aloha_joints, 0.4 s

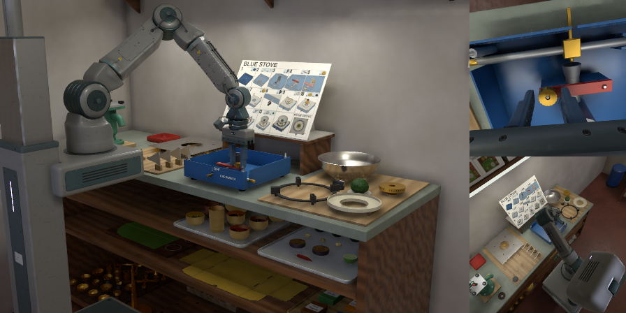R joints 4 48 -41 109 47 42 109, 458 -274 72, 0 1 -100, 3 100 0, 38. Torso joints 518. Base. Camera -855 -1404 508, 73 64 -23, 66 -75 0
[0.066, 0.838, -0.711, 1.907, 0.825, 0.725, 1.901, 0.35, 0.518, 0.000, 0.000, 0.000]

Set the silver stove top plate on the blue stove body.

[0.024, 0.784, -0.762, 1.909, 0.773, 0.777, 1.943, 0.35, 0.518, 0.000, 0.000, 0.000]
